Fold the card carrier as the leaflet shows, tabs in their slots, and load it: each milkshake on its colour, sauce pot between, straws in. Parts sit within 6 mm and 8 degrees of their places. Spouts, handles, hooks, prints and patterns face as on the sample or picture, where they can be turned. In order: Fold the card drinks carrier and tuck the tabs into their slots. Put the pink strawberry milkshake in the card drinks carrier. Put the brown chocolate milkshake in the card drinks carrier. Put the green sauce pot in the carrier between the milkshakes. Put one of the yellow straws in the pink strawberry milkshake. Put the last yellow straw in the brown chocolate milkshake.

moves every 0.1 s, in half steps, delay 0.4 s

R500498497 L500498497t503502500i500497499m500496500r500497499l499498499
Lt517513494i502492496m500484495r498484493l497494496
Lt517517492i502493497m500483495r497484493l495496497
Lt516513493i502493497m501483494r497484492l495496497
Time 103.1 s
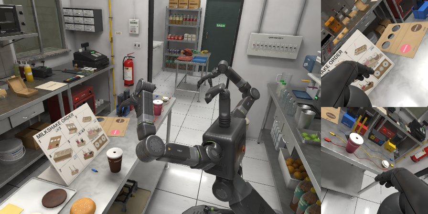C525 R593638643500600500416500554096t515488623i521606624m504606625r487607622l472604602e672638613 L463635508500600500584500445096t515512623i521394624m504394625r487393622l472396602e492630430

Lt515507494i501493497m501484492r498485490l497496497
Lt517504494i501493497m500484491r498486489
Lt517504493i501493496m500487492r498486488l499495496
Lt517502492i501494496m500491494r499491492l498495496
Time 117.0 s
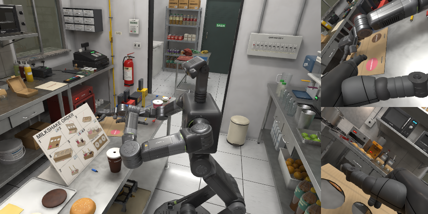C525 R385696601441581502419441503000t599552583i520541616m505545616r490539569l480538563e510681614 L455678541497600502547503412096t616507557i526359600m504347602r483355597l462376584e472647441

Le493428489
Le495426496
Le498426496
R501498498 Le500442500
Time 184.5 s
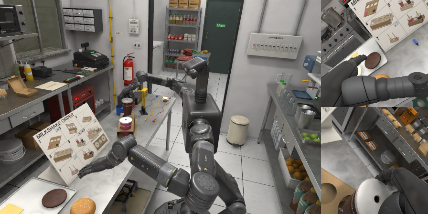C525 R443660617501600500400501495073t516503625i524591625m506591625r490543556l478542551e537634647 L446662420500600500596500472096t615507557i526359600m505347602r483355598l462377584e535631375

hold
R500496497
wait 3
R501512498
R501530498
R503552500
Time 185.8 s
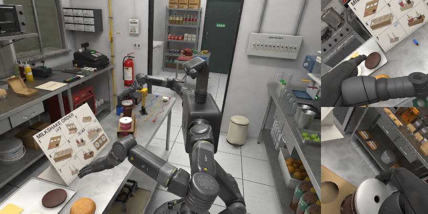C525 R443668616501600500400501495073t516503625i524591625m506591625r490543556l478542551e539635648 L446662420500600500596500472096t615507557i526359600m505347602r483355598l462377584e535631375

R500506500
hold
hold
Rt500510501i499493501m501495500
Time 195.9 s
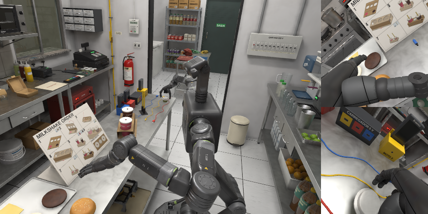C525 R520694727500600500411500545077t515501624i523593625m506594625r490540566l479539559e568632648 L446662420500600500596500472096t615507557i526359600m505347602r483355598l462377584e535631375

hold
Rt500505500i499493500m500495500
Rt500511500i500488500m500489500
Rt500511500i500488500m500488500
Rt500511500i500488500m500488500
Rt500510500i500490500m500489500
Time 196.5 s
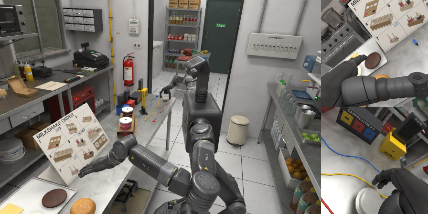C525 R520695727500600500411500545078t515501625i524593625m506593625r490540566l479539559e568632648 L446662420500600500596500472096t615507557i526359600m505347602r483355598l462377584e535631375

Rt500509500i500495500m500495500
Rt500500499i500501500m500499499
Rt501504499i499499499m500497498r500500499l500500499
Rt501509499i499496499m500494498r500500497l501500497
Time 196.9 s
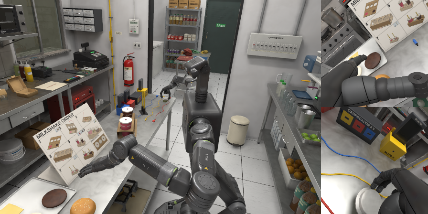C525 R520694727500600500411500545050t515513625i524577625m506579626r490540566l479539559e568632648 L446662420500600500596500472096t615507557i526359600m505347602r483355598l462377584e535631375

Rt501510499i499495499
Rt500512499i500494500m500492499r500500497l501501497
Rr500500497
Rl500500498
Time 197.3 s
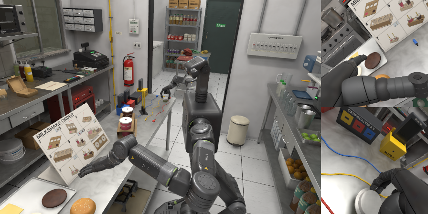C525 R520695727500600500411500545049t515513624i523576625m506579625r490540565l479539559e568632648 L446662420500600500596500472096t615507557i526359600m505347602r483355598l462377584e535631375

Rr500500497l500500498
hold
Rt501512499r500501497l500501498
R498492499
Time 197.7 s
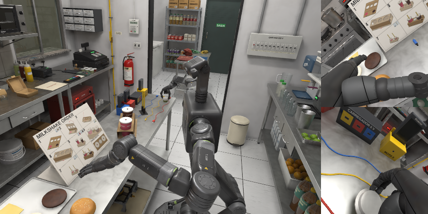C525 R520694727500600500411500545047t515514624i524575626m506578626r491540561l479540555e568632648 L446662420500600500596500472096t615507557i526359600m505347602r483355598l462377584e535631375

R498484499
R497456497r499501499l500501499
R497428495
R500416484500498500500
R504424470500494500500r500501499
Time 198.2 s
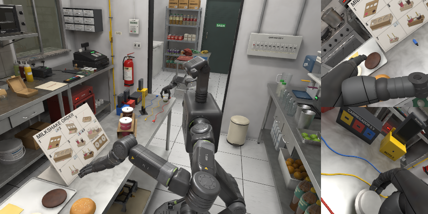C525 R520694727500600500411500545047t515514624i524574626m506578626r491541558l479540552e568631648 L446662420500600500596500472096t615507557i526359600m505347602r483355598l462377584e535631375

R507448444500490500500
R508470419500486500500
R512486399500482500500
R512494389498480499500
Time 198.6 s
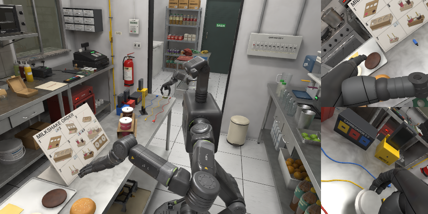C525 R520681726500600500410500544047t515514624i524574626m506578626r490542557l478541551e574627646 L446662420500600500596500472096t615507557i526359600m505347602r483355598l462377584e535631375

R513498385498478499500
R511500384497478500500
R510500385499478502500
R509500387499478502500
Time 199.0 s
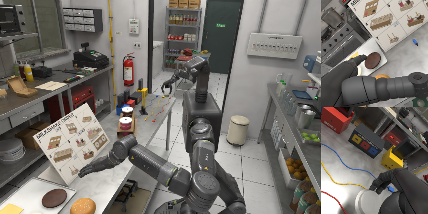C525 R522675709500600501406500535047t515514624i524575626m506578626r490542556l478541551e592624639 L446662420500600500596500472096t615507557i526359600m505347602r483355598l462377584e535631375

R503500387497478500500
R494500390497478500500
R478500393497476500500
R466500396497476500500
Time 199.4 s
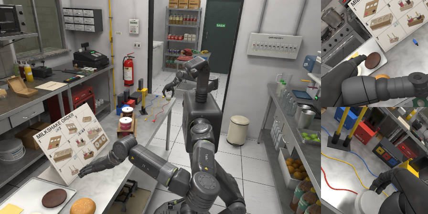C525 R525675687500600501402500520047t515514624i524575626m506578626r490542556l478541551e606622630 L446662420500600500596500472096t615507557i526359600m505347602r483355598l462377584e535631375

R452500397498474499500
R446500401498474499500
R441500401497474500500
R442500400497474500500
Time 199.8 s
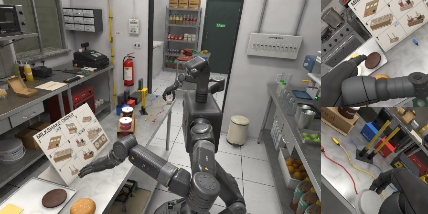C525 R524676665500600501400500505047t515514624i524575626m506578626r490542556l478541551e612621624 L446662420500600500596500472096t615507557i526359600m505347602r483355598l462377584e535631375

R442500400500474500500e467500528
R442498402500474500500
R437500406500474500500
R432500412499474502500
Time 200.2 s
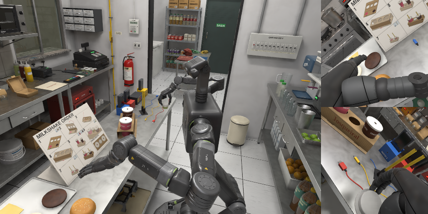C525 R513676645501600500401501487047t515514624i524575626m506578626r490542556l478541551e608619627 L446662420500600500596500472096t615507557i526359600m505347602r483355598l462377584e535631375

R423500420499474502500
R417498431500476500500t502511499r500501499
R407500441498478499500
R400500448498480499500
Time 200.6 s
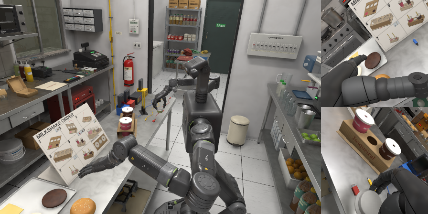C525 R502676625501600501405501469047t515514624i524575626m506578626r490542556l478541551e598619635 L446662420500600500596500472096t615507557i526359600m505347602r483355598l462377584e535631375

R395500455499480502500
R394498456500480503500
R394498456502480501500
R394498456500480500500
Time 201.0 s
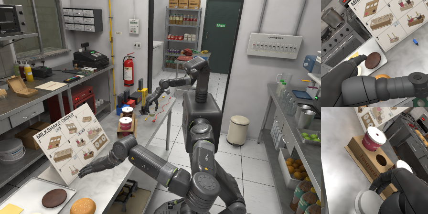C525 R485676612501600500411501454047t516514624i524575626m506578626r490543556l478541551e575622646 L446662420500600500596500472096t615507557i526359600m505347602r483355598l462377584e535631375

R397500456500480500500
R402500460499480502500
R425498468502484501500
R451498478502490501500e444506486
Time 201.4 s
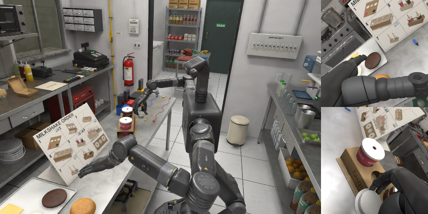C525 R464676603501600500419501442047t516514625i524574626m506578626r490543556l478541551e549629649 L446662420500600500596500472096t615507557i526359600m505347602r483355598l462377584e535631375

R478496490
R494498498
R502498501499500502500t500511499
hold
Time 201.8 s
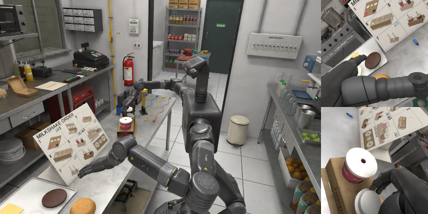C525 R446676595501600500427501432047t516514625i524575626m506578626r490543556l478541551e531634646 L445662420500600500596500472096t615507557i526359600m505347602r483355598l462377584e535631375

hold
R500514500
R500530500
R503542500
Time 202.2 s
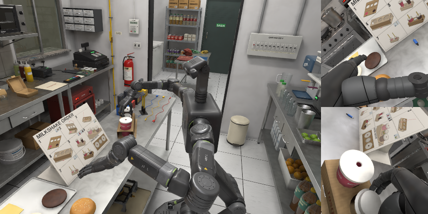C525 R444676594500600500427500431047t516514625i524574626m506578626r490543556l478541551e530634645 L446662420500600500596500472096t615507557i526359600m505347602r483355598l462377584e535631375

R502542501
R502534501
R500522500
hold
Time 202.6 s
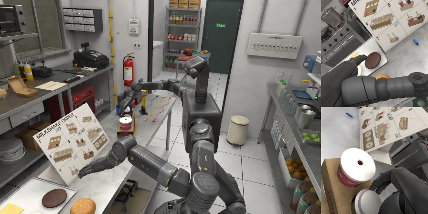C525 R444680594500600500427500431047t515514625i524574626m506578626r490543556l478541551e530635645 L446662420500600500596500472096t615507557i526359600m505347602r483355598l462377584e535631375

R502504501
hold
hold
R502500501t500505499i500497499m500496499
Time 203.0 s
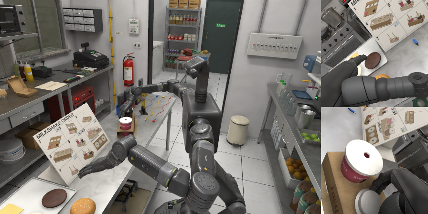C525 R444686594500600500427500431047t515515624i524575626m506578626r490543556l478541551e530636645 L446662420500600500596500472096t615507557i526359600m505347602r483355598l462377584e535631375

R502498501t500499500i500499500m500499500
R502496501i500501500m500501500
R502492501t500498500i500502500m500502500
R500476500t500498500i500502500m500502500
R500458500t500497500i500503500m500503500
R501438498t500492500i500510500m500507500r500499504l500499502
R501426498t500495500m500506499l500498505
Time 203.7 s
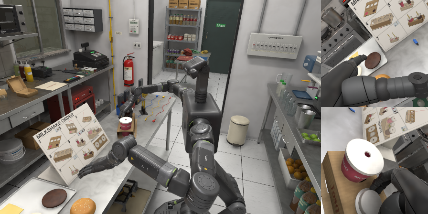C525 R444686595500600500427500431050t515513624i524577626m506580626r490543556l478541551e530636645 L446662420500600500596500472096t615507557i526359600m505347602r483355598l462377584e535631375

R500434500r500498507
R498452499
R500476500r500501503l500500502
Rr500500502
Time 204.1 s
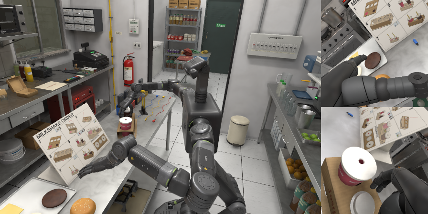C525 R444675595500600500427500431063t515507624i524585626m506586626r490542559l478540554e530634645 L446662420500600500596500472096t615507557i526359600m505347602r483355598l462377584e535631375

Rr500500502l501500502
Rr500499502
Rl500500502
Rl500500501
